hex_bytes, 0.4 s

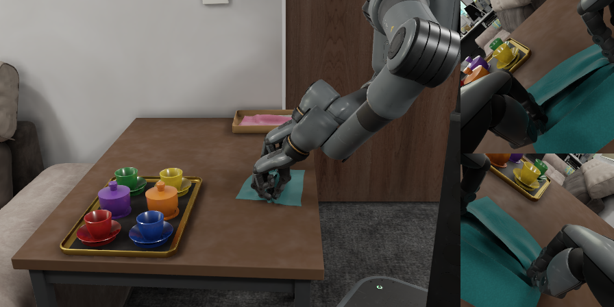R 109 568 1262, -2 100 -5, -99 -1 15, 0, tips 13 43 121, 23 47 124, 6 58 122, -14 43 56. L 78 569 1110, 0 100 4, 95 1 -32, 0, tips 16 -39 121, 23 -46 124, 6 -53 120, -14 -43 56. Base. Camera 584, -2 38 92, 100 4 0

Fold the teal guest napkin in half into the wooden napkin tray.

81E80078E7ED8777FDFFF8008008008008008008008008008008008008237F878A80687F7FFFFF800800800800800800800800800800800800800800800
